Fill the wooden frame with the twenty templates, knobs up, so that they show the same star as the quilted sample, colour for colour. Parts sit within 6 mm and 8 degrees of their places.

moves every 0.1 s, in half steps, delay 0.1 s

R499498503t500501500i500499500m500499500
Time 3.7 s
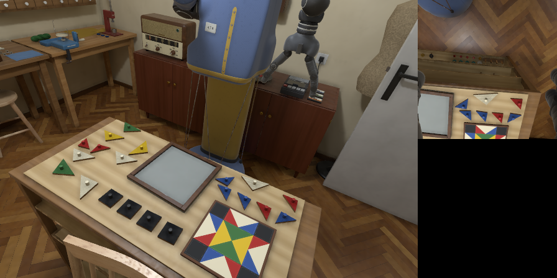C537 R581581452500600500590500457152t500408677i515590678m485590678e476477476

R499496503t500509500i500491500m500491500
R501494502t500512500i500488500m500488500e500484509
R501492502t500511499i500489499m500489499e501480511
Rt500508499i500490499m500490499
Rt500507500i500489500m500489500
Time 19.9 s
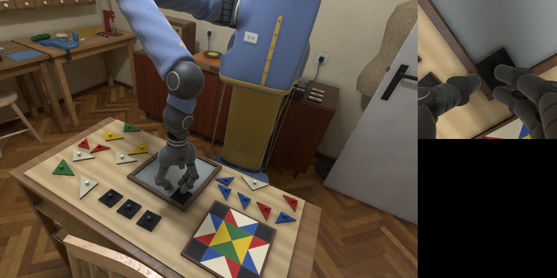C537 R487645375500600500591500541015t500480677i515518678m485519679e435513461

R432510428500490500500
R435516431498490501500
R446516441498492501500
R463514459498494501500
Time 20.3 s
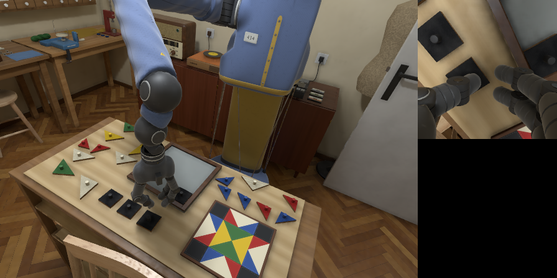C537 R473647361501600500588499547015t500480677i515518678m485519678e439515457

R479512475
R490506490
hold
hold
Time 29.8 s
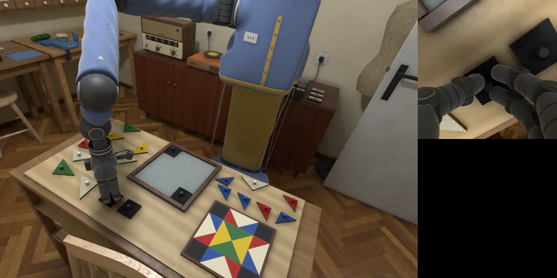C537 R435656373500600500541500409005t500486677i515513678m485513678e418527473

Rt500499500i500496501m500501500
Ri500496500
Ri500496500
R504496502t500503499i500500499m500497499
R504484502
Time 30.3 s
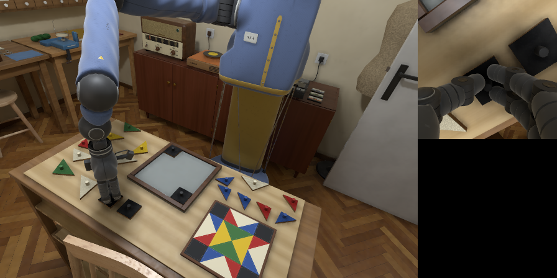C537 R435656373500600500541500409003t500485677i515508678m485514678e418527473

R504470502i500501500
R507458508
R515454519e496474509
R531456535
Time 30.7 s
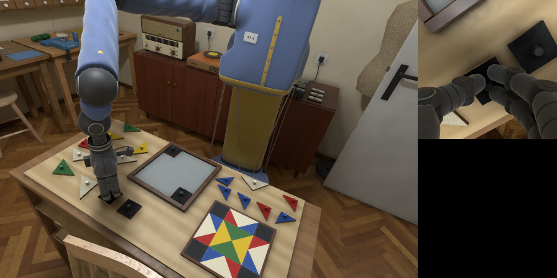C537 R436651374500600500541500409002t500486676i515509678m485514678e417525475

R547464554
R560474574
R569484585e470492540
R568498583502498499500e477496532
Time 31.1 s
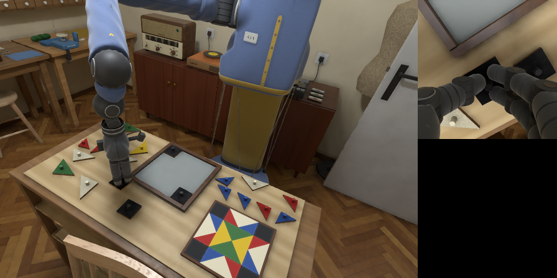C537 R444644385500600499541500409002t500486676i515509678m485514678e412519482

R560508569e484504521
R544516549
R528522530
R512524514
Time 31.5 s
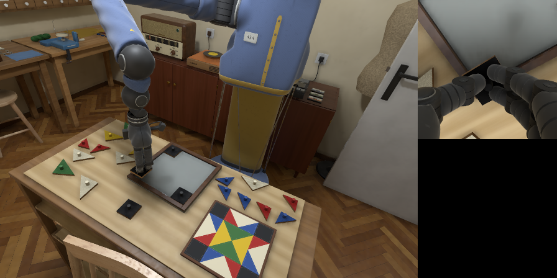C537 R456645399500600500542500409002t500486676i515509678m485514678e407518488

R506524506
R504514502
R503504501
hold
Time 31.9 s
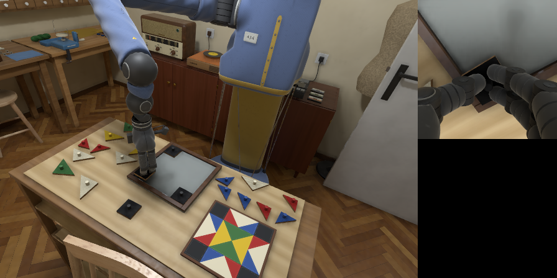C537 R457651401500600500542500409002t500486676i515509678m485514678e407522487

hold
R501498502
R499500503500502500500
R501506502
R503508501
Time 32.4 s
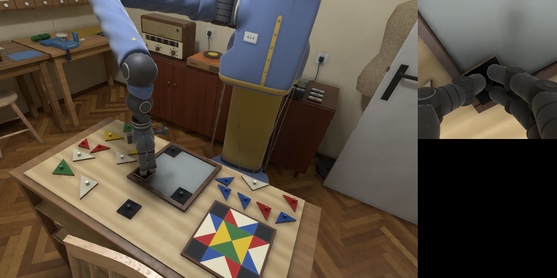C537 R457651401500600500542500409002t500486676i515509678m485514678e407522488

R503508501
R500506500498500501500
R498504501
R498502501
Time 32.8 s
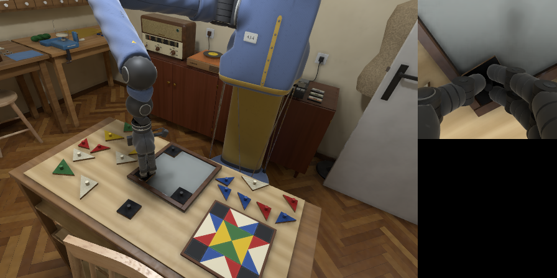C537 R457653401500600500541500409002t500486676i515509678m485514678e407523487

hold
R501502502
hold
hold
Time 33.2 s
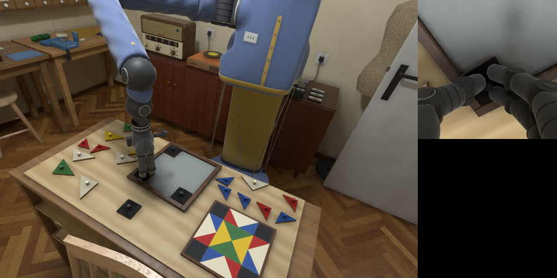C537 R456654401500600500541500409002t500486676i515509678m485513678e406524487

R503498501
R503496501t500501500m500499500
Rt500499500i500501500m500501500
Rt500498500i500503500m500502500
R503494501t500496500i500504500m500504500
R503492501t500495500i500505500m500505500
R501482502i500507500m500503500e503490498
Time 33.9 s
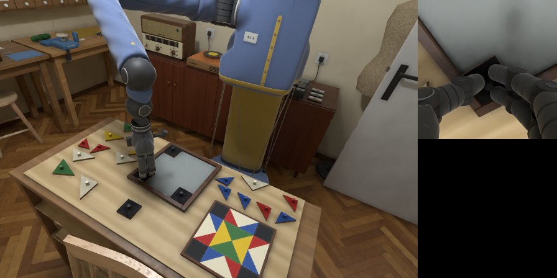C537 R456654401500600500541500409006t500484677i515511678m485515678e406524487

R503472501
R502460492500496500500
R500458479500490500500
R497464454500478500500
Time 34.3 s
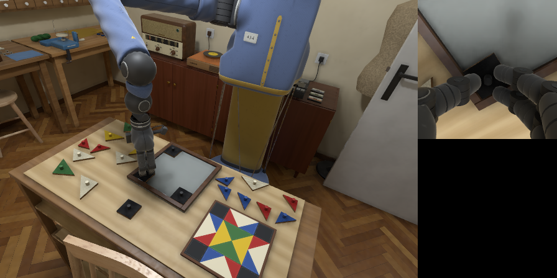C537 R456649401500600500542500409015t500480677i515518678m485518678e407520488

R494478430500466500500e540486452
R491494404501454502500e557492431
R490506389501446502500e569502419
R491514395498448501500e570512421
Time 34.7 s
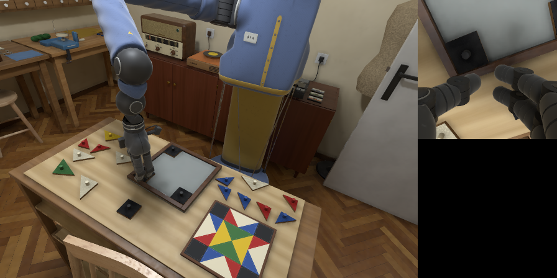C537 R455645386500600500562500422015t500480677i515518678m485518678e415517479

R491516411498456501500e562516435
R493516439498468501500e545518454
R496512465498480501500e531516469
R499506487
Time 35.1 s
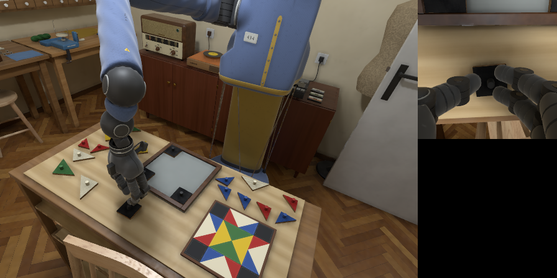C537 R453648367501600501584500445015t500480677i515518678m485518678e428519465

R502500495497498502500
hold
hold
R504510502
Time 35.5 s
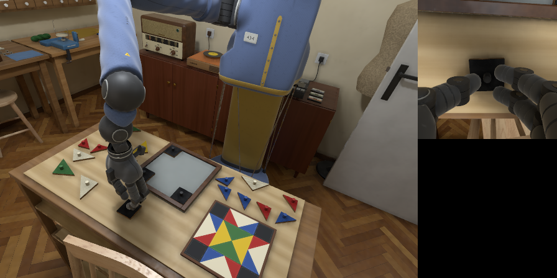C537 R452649365500600500586500449015t500480677i515518678m485518678e429519464

R502522503
R502524503
R503518501t500504500i500497500m500495500
R503512501t500505500i500496500m500494500
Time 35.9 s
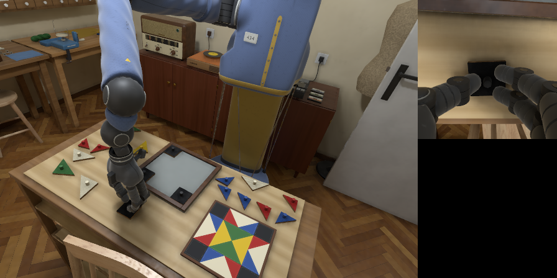C537 R452653365500600500586500449015t500480677i515518678m485518678e429522464

R503508501t500505500i500496500
Rt500505500i500496500m500494499
Rt500501500i500496500m500497499
Ri500496501m500499500
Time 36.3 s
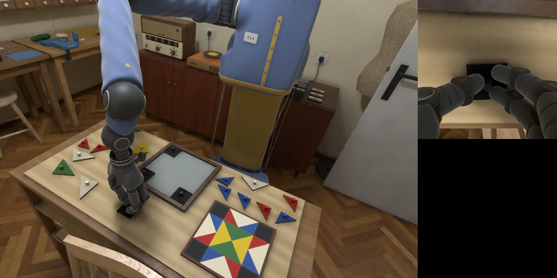C537 R452656365500600500586500449006t500485677i515514678m485513679e429523463

Rt500499499i500496500
Ri500495500
Rt500504499i500499499m500497499
hold
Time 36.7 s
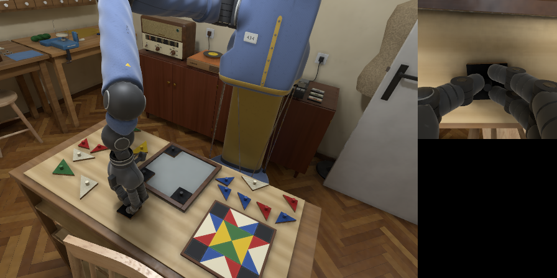C537 R452656365500600500586500449004t500484676i515509678m485513679e429523463

R502484503
R504470502t500502499
R510458506
R521454516
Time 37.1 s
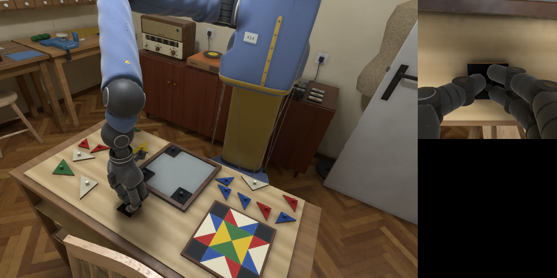C537 R452653365500600499586500449002t500486676i515509677m485513679e429522464

R538456531e494474510
R557464548502502499500e492472514
R578474564
R593482574500502500500
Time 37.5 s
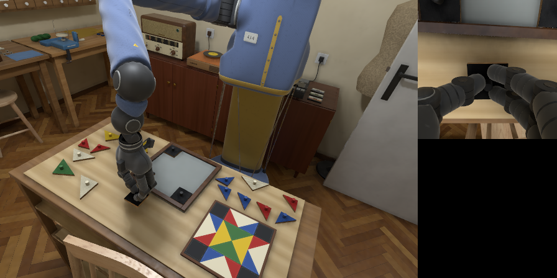C537 R460645371500600499586500448002t500486676i515509677m485513679e426515467

R604490581500504500500
R607496587e496498505
R608498588502504499500e502498499
R609498587e506502494
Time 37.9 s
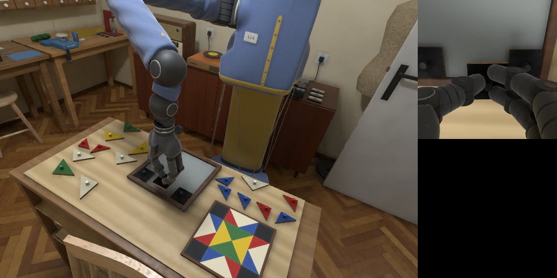C537 R480643388500600499584500446002t500486676i515509677m485513679e423513471

R606500585502502499500e508504491
R602500582502502499500
R590504573503504498500
R575510559
